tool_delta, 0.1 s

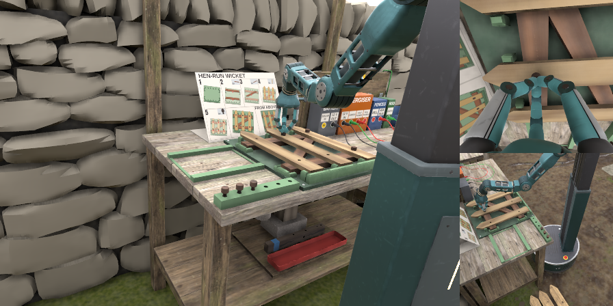R 241 324 1195, 0 100 1, -5 1 -100, 0, tips 0 -4 152, 7 4 152, -7 4 153. Base. Camera 388, 2 35 94, 100 -6 0

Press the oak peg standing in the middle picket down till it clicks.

R501499513499501500554t500532473i460477458m541476457 B500500500
